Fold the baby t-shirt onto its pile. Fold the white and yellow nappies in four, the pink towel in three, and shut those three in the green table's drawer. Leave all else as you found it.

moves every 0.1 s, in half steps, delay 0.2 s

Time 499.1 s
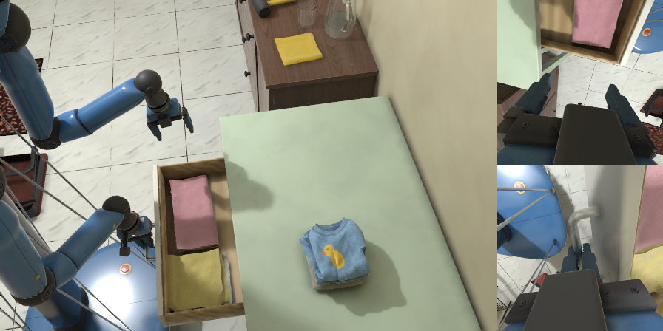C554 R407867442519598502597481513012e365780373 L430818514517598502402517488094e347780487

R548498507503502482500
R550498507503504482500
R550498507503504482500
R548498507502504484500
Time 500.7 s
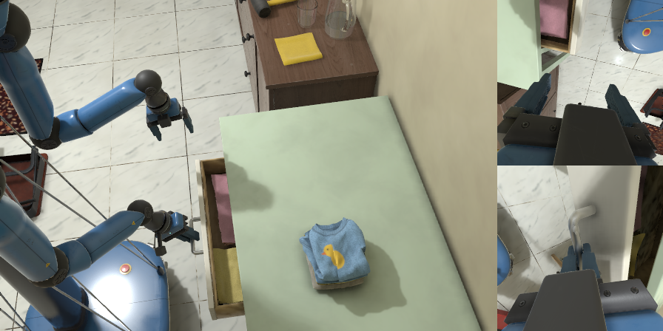C554 R446866447559581508580441511012e371781386 L430818514517598502402517488094e347780487

R546498506504502488500
R544498506501502490500
R542498506501502492500
R536498505501502492500
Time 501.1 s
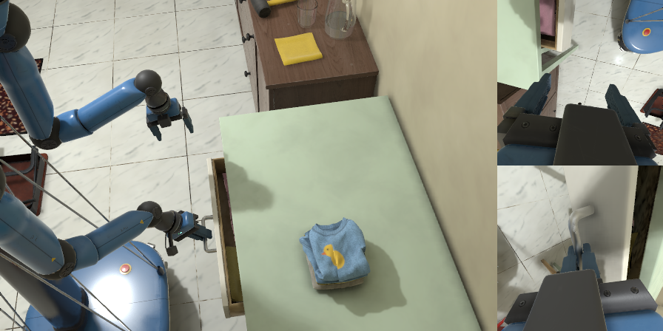C554 R456866448565576509575434511012e376780391 L430818514517598502402517488094e347780487

R530498504501502492500
R523498505
R520498505
R516498504502502498500
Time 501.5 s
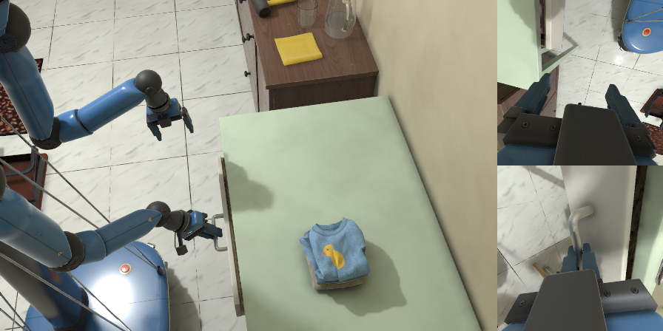C554 R463866449568572509572431510012e379779394 L430818514517598502402517488094e347780487

R512498502503502496500
R510498501
R510498503
hold
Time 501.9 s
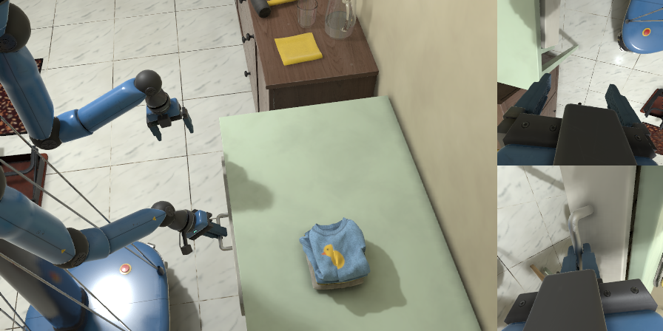C554 R466866450569571509571430510012e381779396 L430818514517598502402517488094e347780487

hold
hold
R504498503
R508498503
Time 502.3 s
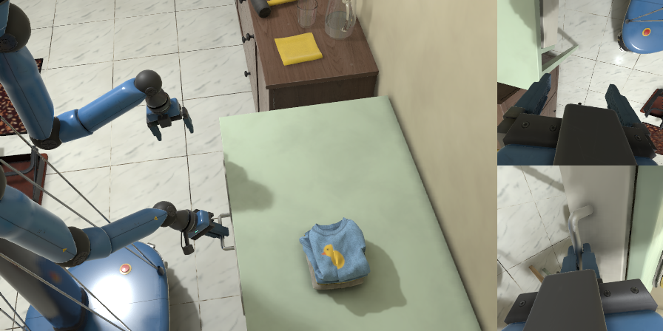C554 R467866450570571509570430510012e381779396 L430818514517598502402517488094e347780487

R512498504
R512498502
R510498501
R508498503
